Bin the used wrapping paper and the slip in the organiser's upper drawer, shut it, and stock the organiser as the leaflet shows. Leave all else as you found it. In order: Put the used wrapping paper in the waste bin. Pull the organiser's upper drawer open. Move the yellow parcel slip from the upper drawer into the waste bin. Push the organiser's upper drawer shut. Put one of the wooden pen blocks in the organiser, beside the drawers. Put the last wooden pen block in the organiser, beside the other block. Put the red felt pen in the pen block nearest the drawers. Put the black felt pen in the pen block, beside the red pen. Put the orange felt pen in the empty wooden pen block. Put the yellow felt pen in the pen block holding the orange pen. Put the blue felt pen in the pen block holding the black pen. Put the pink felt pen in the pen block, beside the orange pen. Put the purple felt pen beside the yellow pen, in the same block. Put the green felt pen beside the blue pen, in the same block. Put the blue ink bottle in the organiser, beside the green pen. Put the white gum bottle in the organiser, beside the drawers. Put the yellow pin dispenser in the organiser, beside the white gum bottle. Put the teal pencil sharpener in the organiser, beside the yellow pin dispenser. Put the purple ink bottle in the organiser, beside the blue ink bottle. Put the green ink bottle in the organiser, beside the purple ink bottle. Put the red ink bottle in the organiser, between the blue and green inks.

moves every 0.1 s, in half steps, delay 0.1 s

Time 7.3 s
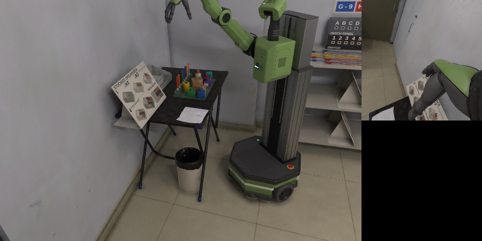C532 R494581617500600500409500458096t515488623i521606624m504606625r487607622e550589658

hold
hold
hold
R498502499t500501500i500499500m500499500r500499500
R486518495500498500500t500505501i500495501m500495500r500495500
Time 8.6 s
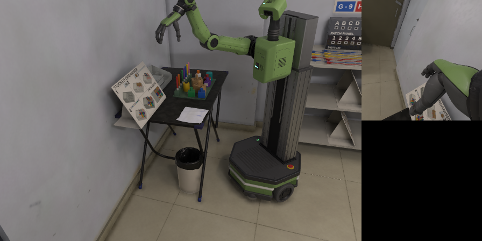C532 R478608612493599492412490453090t515494624i521599625m504600625r488600622e532625650

R490612507497498505500
R499612512495498504500
R506612516
R515612520499498502500
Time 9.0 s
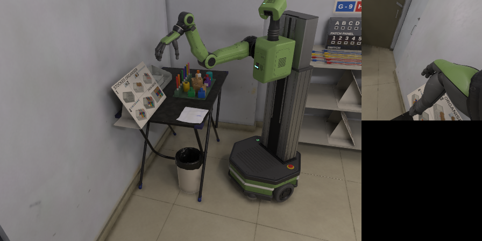C532 R475632613488599488414484452090t515494624i521599625m504600625r488600622e530652650

R519610521
R525608523
R529606525502500497500
R534604529503500495500
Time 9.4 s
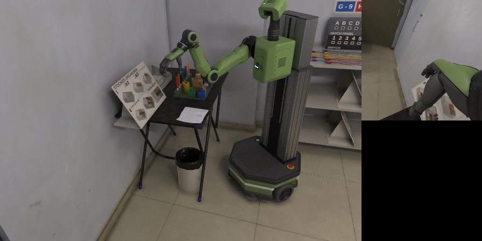C532 R479655618487598487414483452090t515494624i521599625m504600625r488600622e534676653

R538602529503500495500
R541602529505500493500
R544600528506500492500
R545600530507500490500
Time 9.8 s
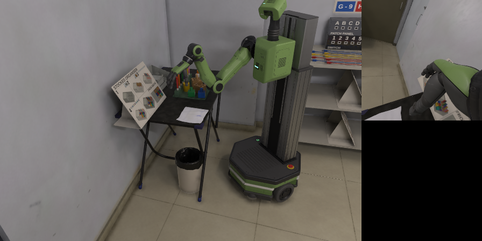C532 R487677624490599489414486451090t515494624i521599625m504600625r488600622e544696658

R548598529508500489500
R548598529508500489500
R545598527507500490500
R537598524505500493500
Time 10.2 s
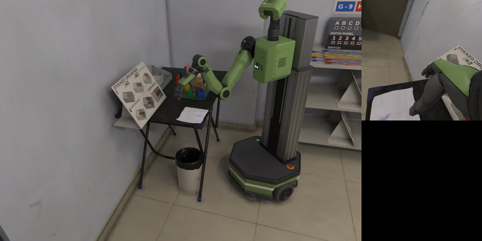C532 R497698630497600494413495450090t515494624i521599625m504600625r488600622e556710664

R529594518
R519576511
R511554508501500498500
R505530503
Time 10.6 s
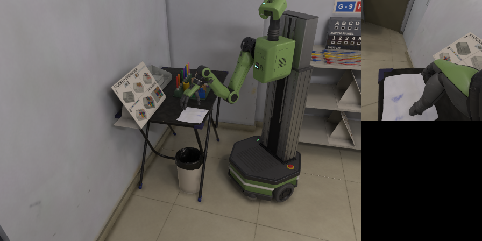C532 R504717634500600496413498450090t515494624i521599625m504600625r488600622e570721670

hold
R500500500
hold
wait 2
R500518500
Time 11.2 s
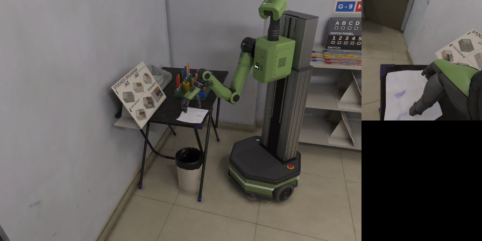C532 R505721635501600496413499451090t515494624i521599625m504600625r488600622e572722672

R500534500
R500538500500500500500
R499532502
R499528502
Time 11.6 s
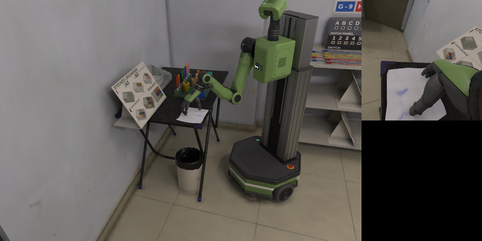C532 R505726634501600496413499451090t515494624i521599625m504600625r488600622e575724673

R500522500
R500512500
R502506501500500500500
hold
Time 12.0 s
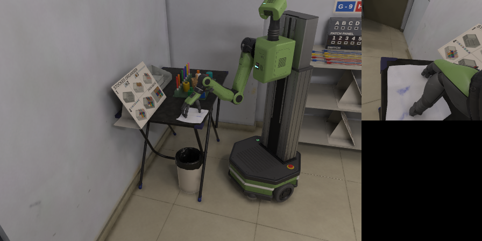C532 R504730635500600496413498451091t515494624i521599625m504600625r488600622e578725674

hold
Rt500501500
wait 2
Rt500507500i500495500m500494500r500495500
hold
Rt500507501i500496500r500495500
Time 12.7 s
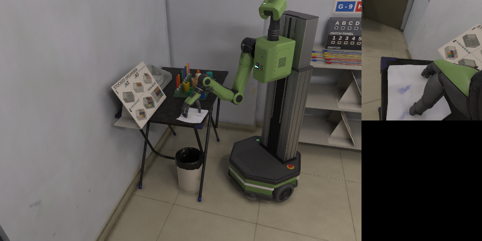C532 R504730635500600496413498451086t515496624i521596626m504598625r488597622e578725675

Rt500508501i500496500m500494501r500495500
Ri500496500m500494501r500495500
Ri500496500r500495500
Rt500505500i500496500m500495500r500495500
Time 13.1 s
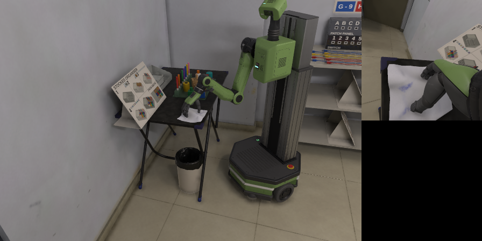C532 R504730635500600496413498451075t515501624i521591625m504592625r488590622e578725674

Rt500505500i500495500m500495500r500495500
Ri500495500m500495500r500495500
Rt500506500i500495500m500495500r500495500
Ri500495500m500495500r500495500
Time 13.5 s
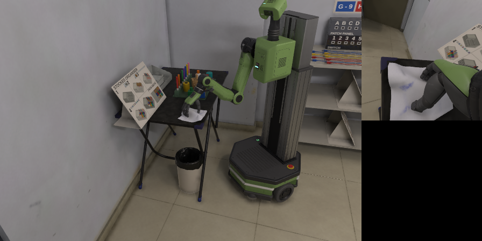C532 R505730635500600497413499451068t515504624i521585625m504588625r488584622e578725674

Rt500506500i500495500m500495500r500495500
Rt500506500i500495500m500495500r500495500
Rt500506500i500495500m500495500r500495500
Rt500506500i500495500m500495500r500495500
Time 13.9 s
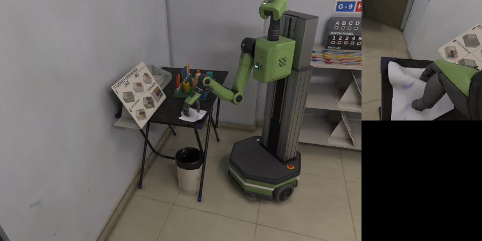C532 R505730635500600497413499451058t515507624i521579625m504582625r488578622e578725674

Rt500507500i500495500m500495500r500495500
Ri500495500m500495500r500495500
Rt500506500i500495500m500495500r500495500
Rt500506500i500495500m500496500r500495500
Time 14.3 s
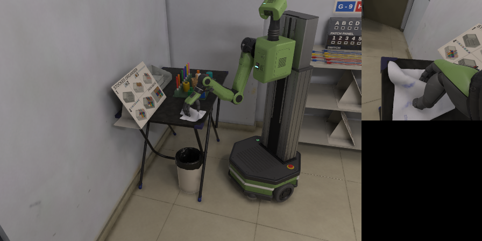C532 R505730635501600497413499451048t515511624i521572626m504577625r488571622e578725674

Rt500506500i500494500m500496500r500495500
Rt500506501i500494500m500496501r500495500
Rt500506501i500494500m500496501r500495500
Rt500507500i500494500m500495500r500494500
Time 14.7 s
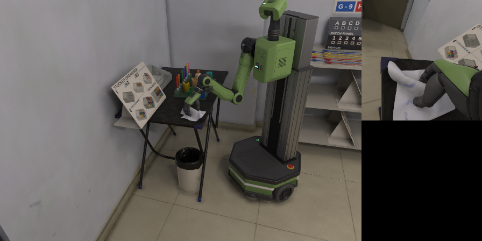C532 R505730635500600497413499451040t515514625i521566626m504571625r488565622e577725674

Rt500508500i500493500m500494500r500494500
Rt500508500i500493500m500495500r500494500
Rt500508500i500493500m500495500r500494500
Rt500504499i500492499m500494499r500494499
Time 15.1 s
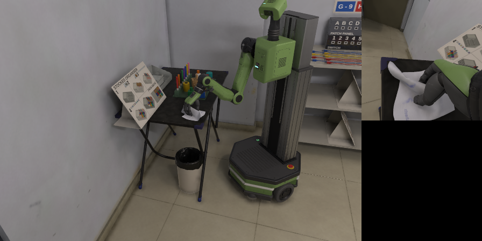C532 R505730635500600497413499451029t515518625i521559626m505565626r488558622e577725674

Ri500491499m499494500r500494499
Ri500492498m499495500r500494500
Ri500493498m500495500r500495500
Rm500495500r500495500
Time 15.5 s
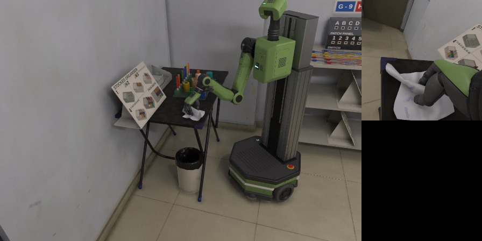C532 R504730635500600496413498451021t515519624i521551626m504558625r488551622e577725674

Rm500496500
Rm500496500
Rm500496500
Rm500496500
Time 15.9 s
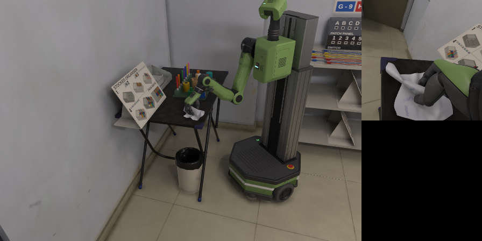C532 R504730635500600496413498451016t515519624i521548625m504553625r487548622e577725674

Rm500496500
Rt500503500i500502501m500495500
Rt501511499i499500500m500499500
Rt501520497i499494498m500498499
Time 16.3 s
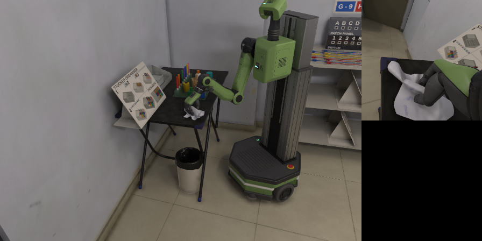C532 R504730635500600496413498451014t515519624i521548625m504548625r488547622e578725674

Rt502526494i499489495m501496497
Rt502524493i499488494m501494497
hold
R501496498t502520494
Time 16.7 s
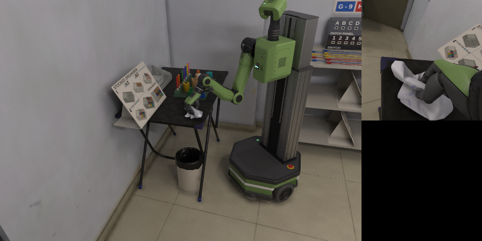C532 R504730635500600497413498451001t516530623i522545624m505547624r487548622e578725674

R501474498m500495498
R500452497t501520494
R501436498m500494498
R500438500t501520494
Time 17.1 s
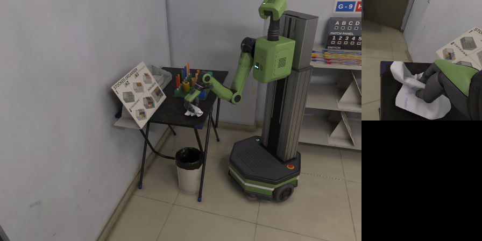C532 R504723635501600496413499451000t516531623i523546624m504547625r487548622e575724673

R500444500500500500500
R500462500t501520493m501493497
R500480500t501520493
hold
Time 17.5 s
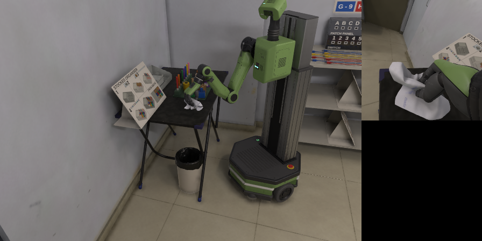C532 R505713635501600496413498451000t516532624i523546624m504547625r487548622e568720670

hold
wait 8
B500500503
B501500509
B503500519
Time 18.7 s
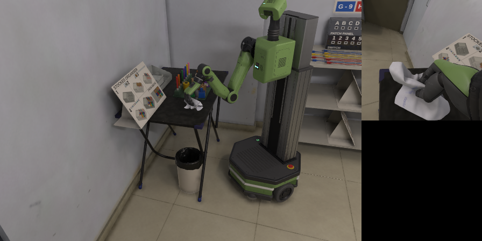C532 R505713635501600496413499450000t516532624i523546624m504546625r487547622e568720670

B505500529
R500502497 B507500539
B508500548
R501500498500500500500 B509500556
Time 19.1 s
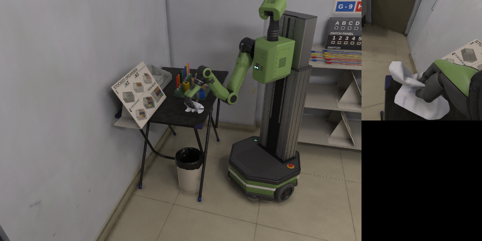C532 R505713624501600496417499444000t516532624i523546624m504546625r487547622e566720663

R501500498 B511501563
B512501570
R500500497 B512501574
B513501578
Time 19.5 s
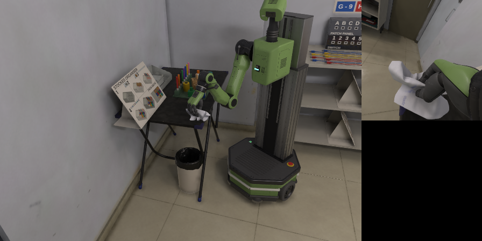C532 R511713598502600496429498430000t516532624i523546624m504546625r487547622e563720648

B514501582
R501500498500500500500 B514501584
B514501584
B514501583
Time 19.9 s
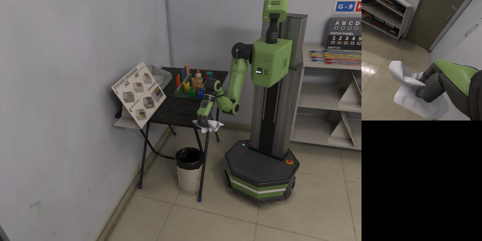C532 R524713568503600497447499415000t516532624i523546624m504546625r487547622e564720629

B514501581
B513501577
B512501572
B511501567
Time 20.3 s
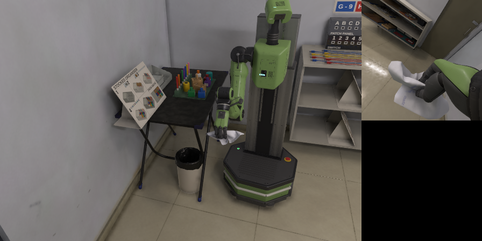C532 R545713541504600497469499405000t516532624i523546624m504546625r487547622e569719609

B510501561
R500500500 B509501553
B508501544
B506500535
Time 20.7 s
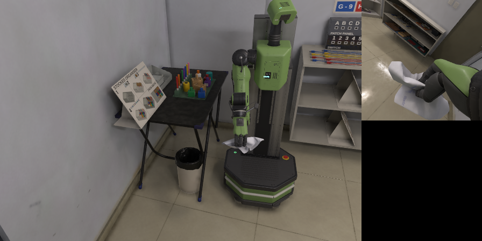C532 R565713524504600498486499401000t516532624i523546624m504546625r487547622e576719596

R499500502 B504500525
B502500516
B502500507
B504500501
